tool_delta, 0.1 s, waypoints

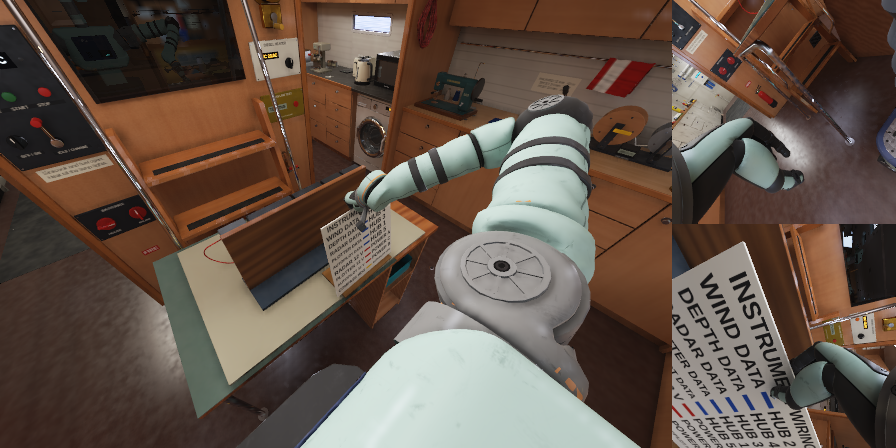R 71 466 516, 30 91 30, -69 0 72, 0, tips 12 34 104, 17 43 105, 1 45 105. L -349 876 -194, 0 100 0, 51 0 -86, 13, tips 13 -21 105, 13 -57 105, 5 -37 62. Base. Head -40 45. Camera 1576, 0 71 70, 100 0 0

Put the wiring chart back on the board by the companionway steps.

R495485488501499501500t507534478i498475485m503488493 L500500500500500499501t500500500i500500500m500500500 B500500500 E497500
